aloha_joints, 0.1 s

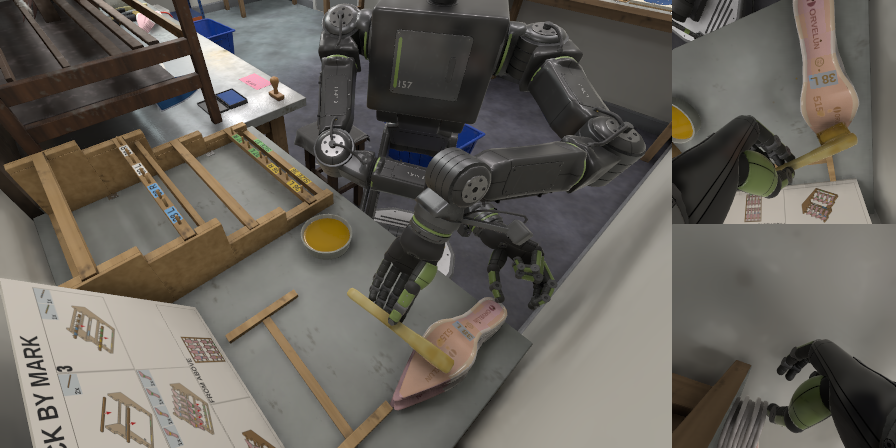R joints 59 -8 -90 78 -21 -46 8, 522 253 853, 96 6 -27, -4 99 10, 40, tips 15 20 125, 23 74 125, 6 75 125, -10 40 66, -21 39 60. L joints 83 20 -76 75 -113 73 47, 660 51 923, 88 -22 -43, 45 7 89, 4, tips 13 -38 123, 21 -55 127, 4 -59 125, -12 -59 121, -28 -65 110. Torso joints 335. Base. Camera 901 40 1387, -63 -21 -75, -31 95 -1
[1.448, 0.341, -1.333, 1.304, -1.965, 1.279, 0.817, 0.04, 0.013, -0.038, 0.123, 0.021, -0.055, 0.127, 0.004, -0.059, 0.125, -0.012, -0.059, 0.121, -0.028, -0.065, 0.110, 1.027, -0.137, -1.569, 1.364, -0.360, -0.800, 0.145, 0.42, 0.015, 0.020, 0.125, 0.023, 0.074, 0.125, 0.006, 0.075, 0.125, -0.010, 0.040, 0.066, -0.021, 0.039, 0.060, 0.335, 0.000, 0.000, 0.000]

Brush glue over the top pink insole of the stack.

[1.442, 0.374, -1.335, 1.388, -2.043, 1.278, 0.992, 0.00, 0.015, -0.049, 0.119, 0.021, -0.047, 0.124, 0.004, -0.059, 0.126, -0.012, -0.056, 0.121, -0.028, -0.065, 0.110, 1.022, -0.136, -1.569, 1.359, -0.364, -0.795, 0.154, 0.43, 0.023, 0.018, 0.125, 0.023, 0.075, 0.125, 0.006, 0.075, 0.125, -0.010, 0.040, 0.066, -0.021, 0.039, 0.060, 0.335, 0.000, 0.000, 0.000]
